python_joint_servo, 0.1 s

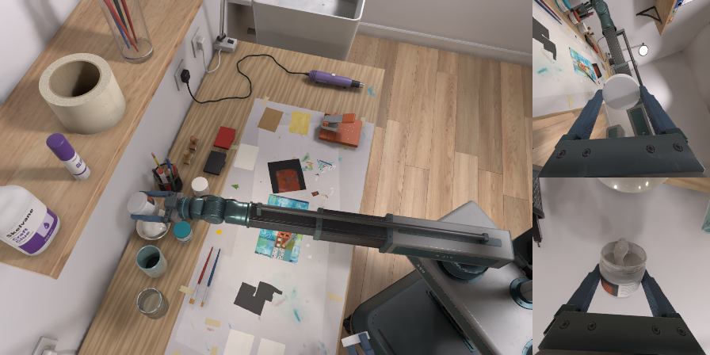R joints 38 169 169 2 -10 -1, 815 -772 174, 78 -61 -17, 62 79 1, 66. L joints -9 59 43 90 -96 165, 486 -140 216, -26 -97 0, -25 7 97, 65. Torso joints 487. Camera 741 -158 1252, -25 -41 -88, -87 50 1
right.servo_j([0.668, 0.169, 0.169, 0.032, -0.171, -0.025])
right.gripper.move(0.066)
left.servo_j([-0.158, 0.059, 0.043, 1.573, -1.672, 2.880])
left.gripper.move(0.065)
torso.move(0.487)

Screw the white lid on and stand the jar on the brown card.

right.servo_j([0.666, 0.164, 0.164, 0.012, -0.283, -0.008])
right.gripper.move(0.056)
left.gripper.move(0.056)
